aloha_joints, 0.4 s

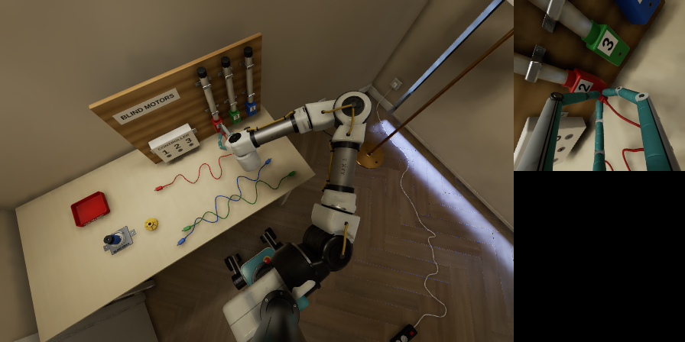R joints 129 47 -126 123 -144 62 99, 693 -190 83, 84 -3 -54, -54 2 -84, 8, tips 0 -5 197, 10 7 199, -11 7 199. Torso joints 216. Camera 175 -38 911, 30 -20 -93, -56 -83 0
[2.252, 0.820, -2.196, 2.144, -2.514, 1.086, 1.726, 0.04, 0.000, -0.005, 0.197, 0.010, 0.007, 0.199, -0.011, 0.007, 0.199, 0.216]

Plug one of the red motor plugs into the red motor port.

[2.247, 0.819, -2.193, 2.143, -2.524, 1.090, 1.731, 0.02, 0.000, 0.000, 0.196, -0.007, -0.001, 0.191, 0.006, 0.000, 0.191, 0.216]
